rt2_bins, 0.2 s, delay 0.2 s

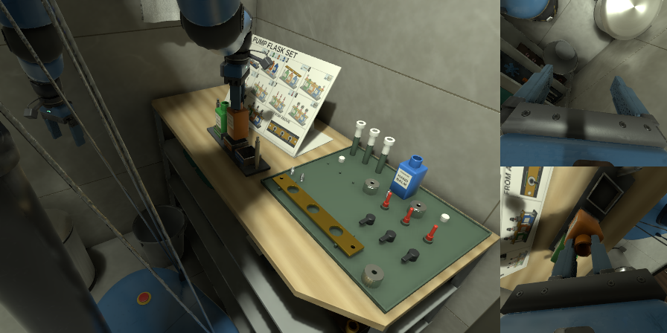R 500 89 887, 0 0 -100, -89 -45 0, 26. L 144 511 743, 0 0 -100, -30 95 0, 94. Base. Camera -111 -480 1290, 61 51 -61, 66 -75 2

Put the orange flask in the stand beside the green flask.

0 128 128 128 128 128 128 211 128 128 128 128 128 128 0 128 128 128
